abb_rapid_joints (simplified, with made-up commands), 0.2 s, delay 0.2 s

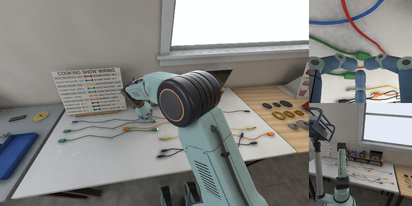R joints -28 31 85 -25 68 132, 472 170 40, -2 -35 -93, -3 -93 35, 13, tips 0 -14 132, 13 7 133, -13 7 133. Torso joints 164. Base. Head -8 45. Camera 61 199 596, 70 -10 -71, -14 -99 0
MoveAbsJ [-27.9,31.3,84.7,-24.8,67.6,132.3], v10, fine, tool0;
g_MoveTo 13.1;
Set_thumb [0.0,-14.2,132.4];
Set_index [12.8,7.4,132.8];
Set_middle [-12.7,7.3,132.5];
Set_torso [163.7];
Set_base [0.0,0.0,0.0];
Set_head [-8.0,45.1];

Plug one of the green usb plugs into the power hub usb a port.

MoveAbsJ [-27.7,33.9,83.5,-24.9,69.0,139.9], v60, fine, tool0;
g_MoveTo 12.9;
Set_thumb [0.0,-14.0,132.2];
Set_index [12.2,7.7,132.7];
Set_middle [-12.4,7.8,132.7];
Set_base [0.1,0.0,0.0];
